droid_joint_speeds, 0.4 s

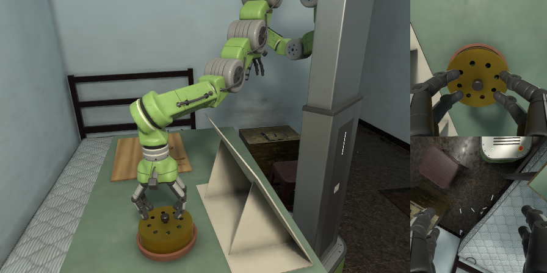R joints 9 -29 79 64 118 151 19, 439 -252 235, 0 0 -100, 0 100 0, 126, tips 18 -74 147, 18 74 147, -18 74 147, -18 -74 147. L joints 100 36 8 48 144 111 -91, -19 740 111, -1 0 -100, 71 71 0, 59, tips 18 39 147, 18 -37 146, -18 -32 146, -18 32 146. Torso joints 796. Base. Camera -524 1078 554, 66 -65 -39, -71 -70 -3

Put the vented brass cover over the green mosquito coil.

[0.00, 0.00, 0.00, 0.00, 0.00, 0.00, 0.00, 0.00, 0.000, 0.000, 0.000, 0.000, 0.000, 0.000, 0.000, 0.000, 0.000, 0.000, 0.000, 0.000, -0.15, -0.03, 0.31, 0.11, -0.33, 0.58, -0.18, 0.44, 0.000, 0.000, 0.000, 0.000, -0.002, 0.000, 0.000, -0.004, 0.001, 0.000, 0.004, 0.000, 0.000, 0.000, 0.000, 0.000]
